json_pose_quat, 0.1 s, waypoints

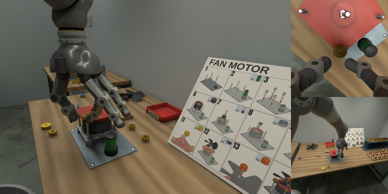R 381 -459 914, 2 -4 -100, 62 -78 4, 22, tips 0 -26 175, 30 109 168, 0 19 178, -30 110 168. Camera 223 -852 1111, 66 67 -33, 73 -69 5
{"arm": {"position": [0.381, -0.459, 0.914], "rotation": [0.021, 0.944, 0.328, 0.006], "gripper": 0.022, "thumb": [0.000, -0.026, 0.175], "index": [0.030, 0.109, 0.168], "middle": [0.000, 0.019, 0.178], "ring": [-0.030, 0.110, 0.168]}}

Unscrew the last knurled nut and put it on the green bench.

{"arm": {"position": [0.375, -0.445, 0.916], "rotation": [0.021, 0.946, 0.322, 0.005], "gripper": 0.025, "thumb": [0.000, -0.025, 0.176], "index": [0.030, 0.121, 0.160], "middle": [0.000, 0.023, 0.178], "ring": [-0.030, 0.121, 0.160]}}
